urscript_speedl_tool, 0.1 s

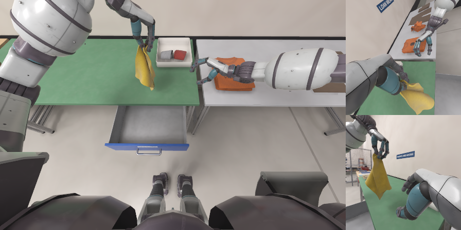R 134 500 509, -72 69 -1, -47 -48 74, 55, tips 21 20 153, 30 96 154, 5 96 154. L -123 332 515, -7 100 -5, -77 -9 -63, 0, tips 20 -51 153, 36 -65 154, 6 -67 154. Base. Head 0 63. Camera 1515, 0 89 45, 100 0 0

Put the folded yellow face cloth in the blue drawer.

speedl(in_tool([-0.003, 0.084, 0.021, 0.02, 0.35, 0.20]), a=5) # right
rq_move(131) # right
set_thumb([-0.001, -0.022, 0.000]) # right
set_index([0.000, 0.013, 0.000]) # right
set_middle([0.000, 0.010, 0.000]) # right
speedl(in_tool([0.011, 0.016, 0.002, -0.03, -0.04, 0.65]), a=5) # left
rq_move(255) # left
set_thumb([0.000, 0.000, 0.000]) # left
set_index([0.000, 0.000, 0.000]) # left
set_middle([0.000, 0.000, 0.000]) # left
set_base([0.000, 0.000, 0.00])
set_head([0.00, 0.00])
